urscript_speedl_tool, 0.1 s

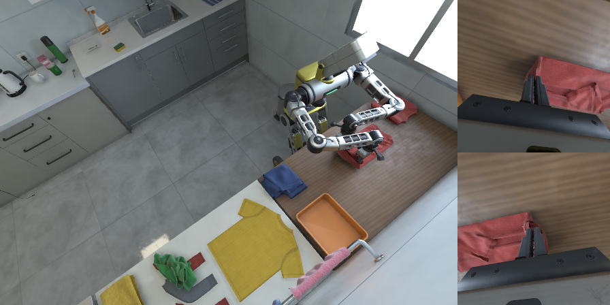R 607 1233 618, 0 100 -7, -83 -4 -56, 4. L 526 1232 728, 2 100 -8, 83 3 56, 4. Base. Camera 1345, -12 86 50, 99 14 0

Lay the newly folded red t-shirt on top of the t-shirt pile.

speedl(in_tool([0.009, -0.119, -0.082, -0.17, 0.06, -0.01]), a=5) # right
rq_move(255) # right
speedl(in_tool([-0.002, 0.126, -0.081, 0.18, 0.00, -0.03]), a=5) # left
rq_move(255) # left
set_base([0.000, 0.000, 0.00])
